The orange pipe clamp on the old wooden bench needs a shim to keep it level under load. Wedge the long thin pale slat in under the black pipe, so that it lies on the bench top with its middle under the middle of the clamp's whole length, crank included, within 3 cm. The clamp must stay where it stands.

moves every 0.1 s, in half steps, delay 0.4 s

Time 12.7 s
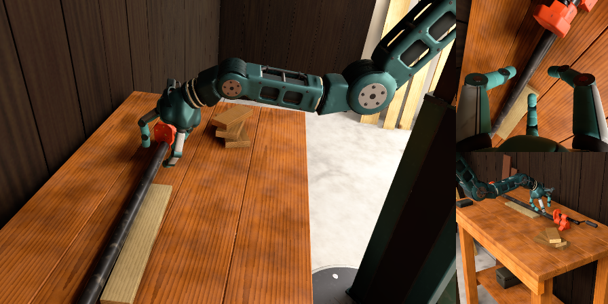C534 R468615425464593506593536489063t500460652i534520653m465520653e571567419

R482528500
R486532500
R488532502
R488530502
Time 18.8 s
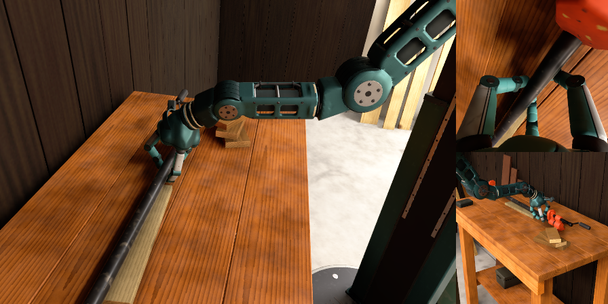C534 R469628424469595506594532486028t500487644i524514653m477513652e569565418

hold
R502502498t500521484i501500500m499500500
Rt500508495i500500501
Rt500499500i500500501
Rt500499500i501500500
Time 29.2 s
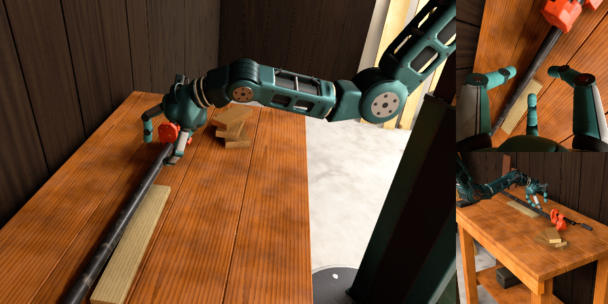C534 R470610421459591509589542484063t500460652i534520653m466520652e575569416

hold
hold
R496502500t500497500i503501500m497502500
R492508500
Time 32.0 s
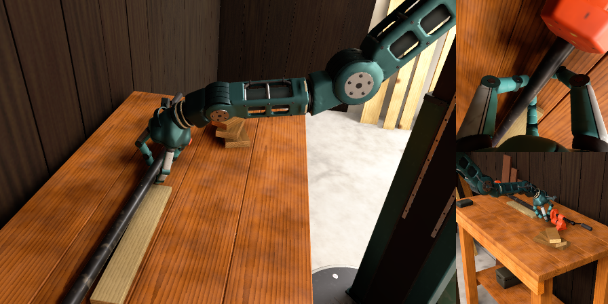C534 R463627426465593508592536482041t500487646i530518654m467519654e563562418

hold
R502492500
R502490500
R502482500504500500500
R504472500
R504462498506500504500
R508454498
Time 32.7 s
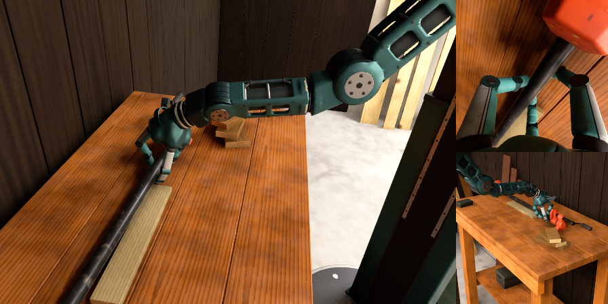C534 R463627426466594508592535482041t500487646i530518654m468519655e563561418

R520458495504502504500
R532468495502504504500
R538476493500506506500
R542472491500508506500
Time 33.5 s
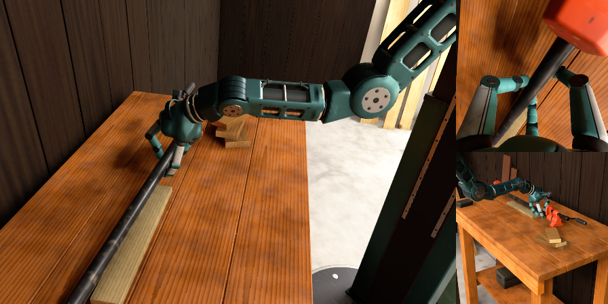C534 R470621424464592513590538479041t500487645i530518655m467519655e572567416

R520498495
R510506498498502502500
R506512498
R504510498496500502500
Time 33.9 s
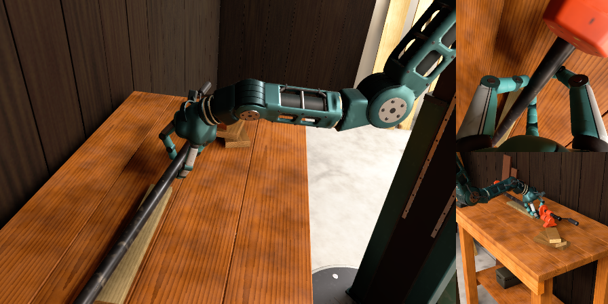C534 R478620422464592516589539475041t500487645i530518654m467519655e580572415

hold
R506500498
hold
hold
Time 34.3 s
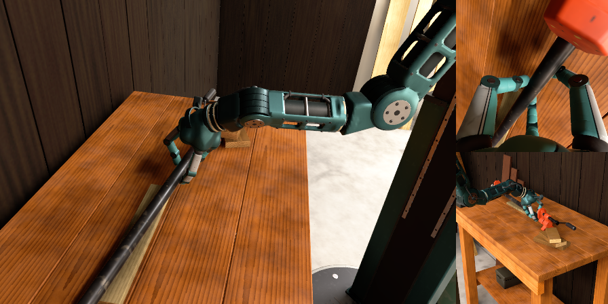C534 R479623422463592515588540474041t500487645i531518655m467519655e582573415

R502496498
R500496498
R494496500500498500500
R488494502500494500500
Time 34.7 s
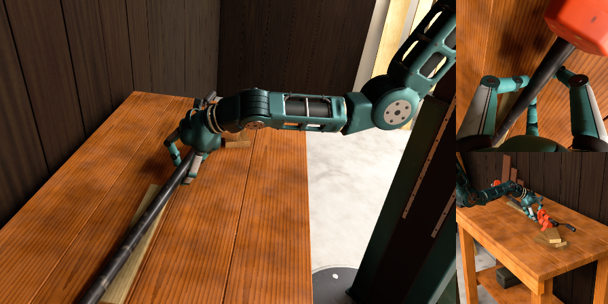C534 R479624422462592514588540474041t500487645i531518655m467519655e582573415

R480494505500492500500
R474498507500490500500
R468496507500490500500
R470496505500488500500
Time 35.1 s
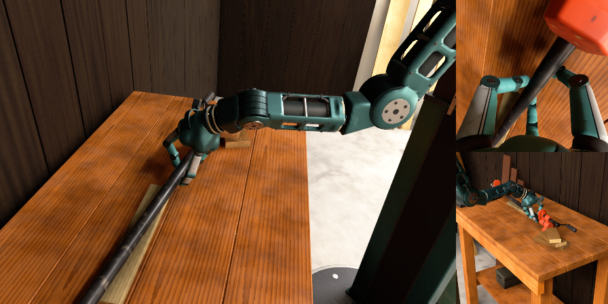C534 R478624422462592514588540474041t500487645i531518655m468519655e582572415

R470492505502488500500
R472492505502490500500
R478492503500492502500
R486492500500494502500
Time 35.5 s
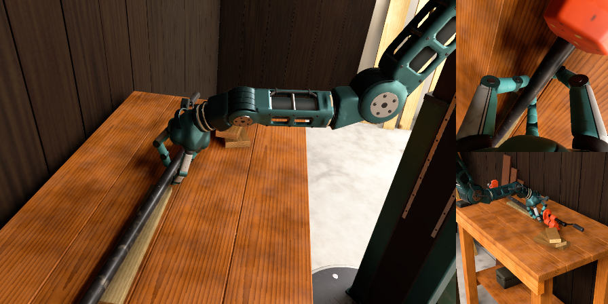C534 R472625424462592510590540480041t500487645i531518655m468519655e576570416

R494492500500496500500
R496490500
R500492498500498500500
hold
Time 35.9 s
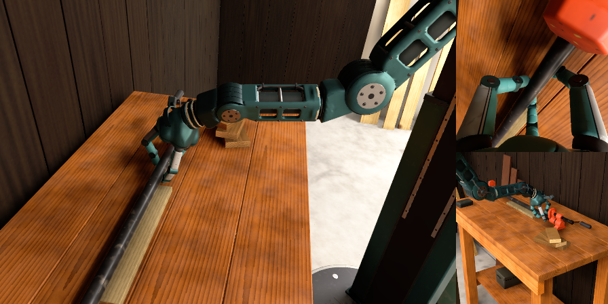C534 R466625425461592508591540486040t500487645i531518655m468519655e570566418

hold
R504484498502500500500
R504476498504500500500
R504470498504500500500
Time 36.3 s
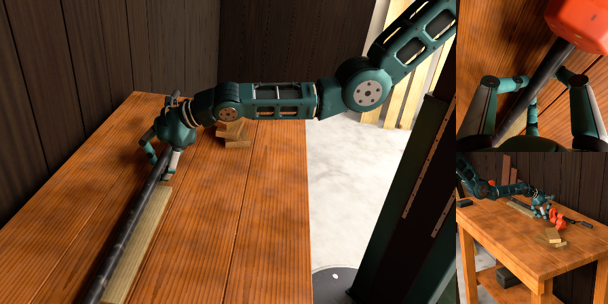C534 R465625425461592507591540488040t500487645i531518655m468519655e568565418

R506468498504500500500
R512472500
R514470502
R518480504500502500500
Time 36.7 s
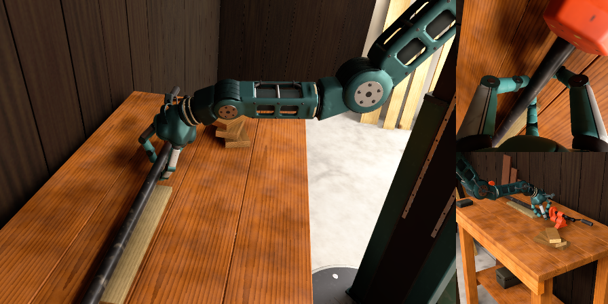C534 R465623425461592509591540488040t500487645i530518655m468519655e569566418

R516486506
R512494504500502502500
R508504502498500502500
R504506502496500502500
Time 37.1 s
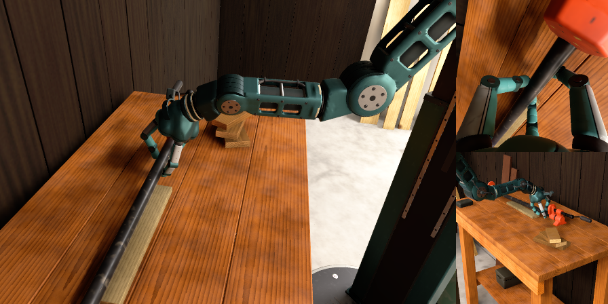C534 R467620425462592510591539488041t500487645i531518655m467519655e571567418

R504508502496500500500
R504510500496500500500
R508514500
R504508500
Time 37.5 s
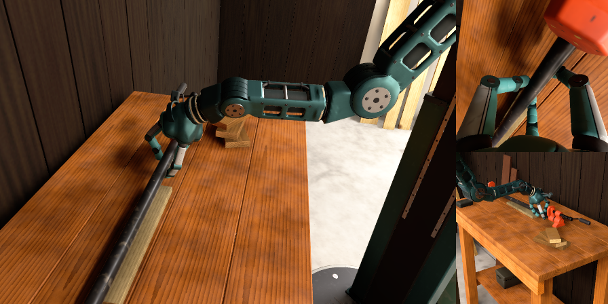C534 R468622425461592510591540487041t500487645i531518655m468519655e573568418

R502502500
hold
hold
hold
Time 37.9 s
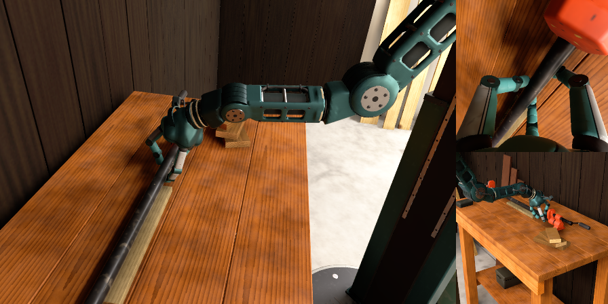C534 R468626425461592508591540486040t500487645i531518655m468519655e572568418

Rt500495498i516509500m485508500
Rt500484500i517510500m483510500
Rt500485498i518511500m482511500
Rt500482501i518510498m482511498
Rt500485502i511507498m491505498
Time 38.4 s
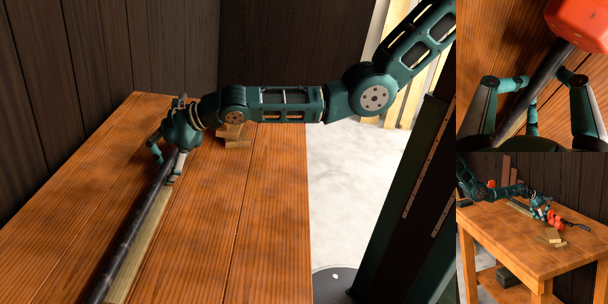C534 R468626425461592508591540485040t500487645i531518655m468518655e572568418

R502516500t500490504i498499500m501499499
Rt500496503i491495500m509495499
Ri489494501m509495500
Ri493496500
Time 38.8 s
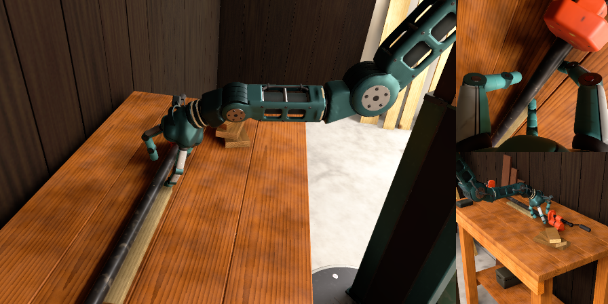C534 R468625426460591508590541486082t500469644i552530654m450529655e572568418

Rm505497500
R502506502i498499500m504498500
hold
hold
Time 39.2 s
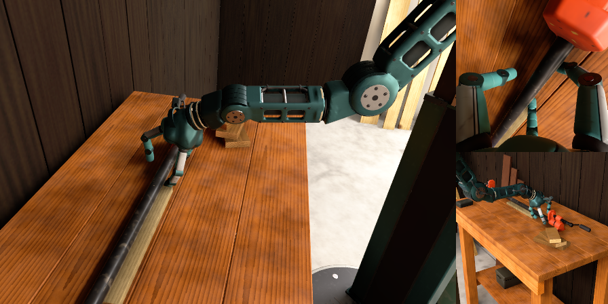C534 R468626425460592508590540486077t500462647i545526654m457525654e572567418

R506502502i499499500
R512498502i499499501
R516492502
R516484502t500500501i500500501
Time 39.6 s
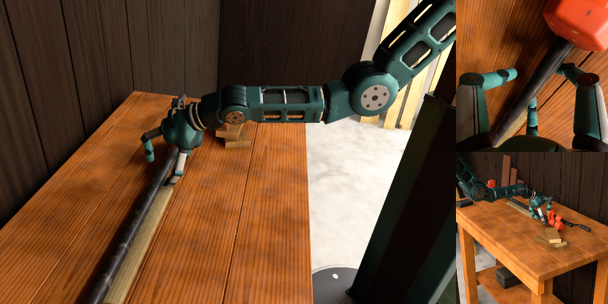C534 R468626425461592508591540486072t500463648i543525654m460523654e572567418

R516474500t500496503i501500499
R514462498t500494504i501501498
R518448496t500493503
R526438493t500495502
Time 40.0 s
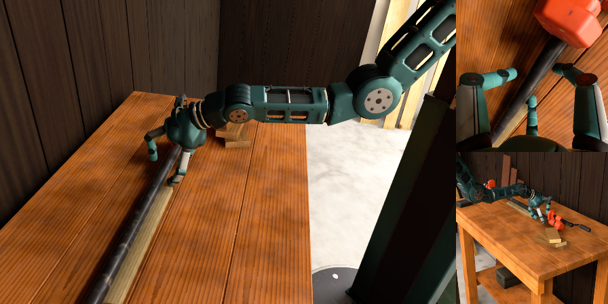C534 R471625426461592508591540486071t500463648i542524655m461522654e574569418

R540434489i501500499
R550436489
R558446489
R556458491
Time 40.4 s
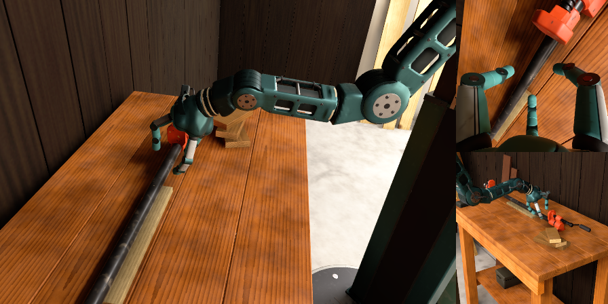C534 R475616425461592508591540486076t500456651i543525653m461522654e579571418

R544474493
R528486495
R512496498
hold
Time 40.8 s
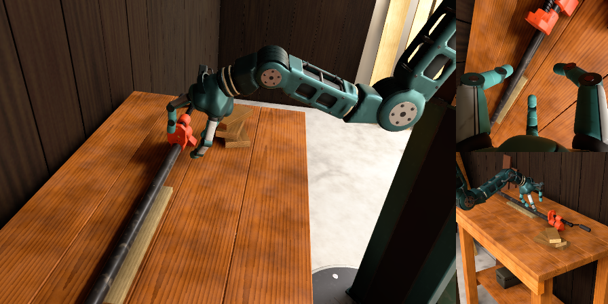C534 R487603422461592508590540486077t500454652i543525653m461522654e589575417

R500500500
hold
hold
hold
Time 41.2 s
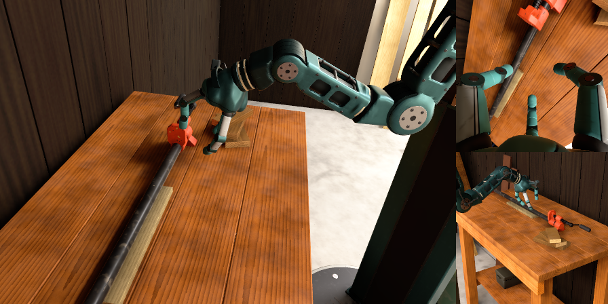C534 R491601422461592508591540486077t500454652i543525653m461522654e592576417

hold
hold
hold
hold
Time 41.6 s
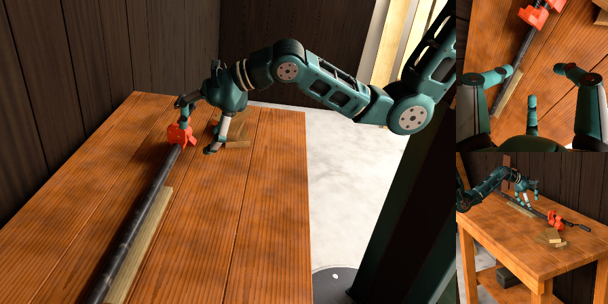C534 R491601422461592508591540486077t500454652i543525653m461522654e592576417

hold
hold
hold
hold
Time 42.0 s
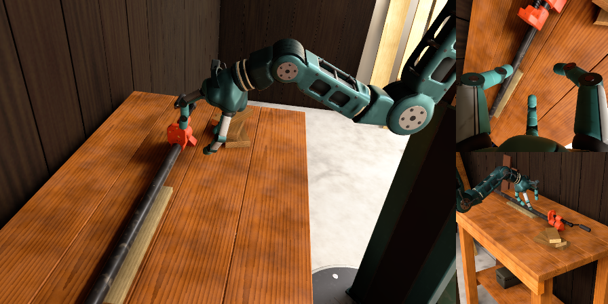C534 R491601422461592508591540486077t500454652i543525653m461522654e592576417

done
